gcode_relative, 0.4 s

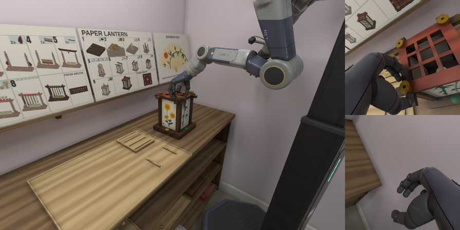R 303 -199 327, 0 0 -100, 83 -56 0, 34, tips 15 23 125, 24 71 126, 6 71 125, -10 40 67, -21 39 60. L 411 223 229, -1 0 -100, -81 -59 0, 37, tips 16 -22 124, 24 -76 125, 6 -73 125, -10 -40 63, -21 -40 57. Base. Camera -256 693 498, 76 -49 -41, -53 -85 3

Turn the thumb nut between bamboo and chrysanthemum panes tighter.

T1 G91 G1 X-0.2 Y0.5 Z0.1 A0.0 B0.0 C0.0 S33.8
T2 G91 G1 X-0.2 Y0.6 Z0.0 A0.0 B0.0 C0.0 S27.6
T2 M100 (thumb) -1.7 -4.9 0.1
T2 M100 (index) 0.0 5.6 0.2
T2 M100 (middle) -0.2 3.9 0.0
T2 M100 (ring) 0.0 -0.1 1.9
T2 M100 (little) 0.0 0.2 1.1
